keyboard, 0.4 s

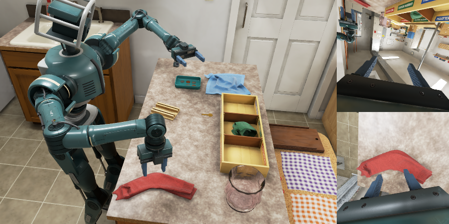R -42 811 691, -4 100 0, 94 4 35, 58. L 123 653 1201, 44 1 -90, 90 -1 44, 85. Base. Camera 900, 1 62 78, 100 -1 0

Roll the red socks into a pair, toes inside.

R> d32 r1 w11 e2 l2
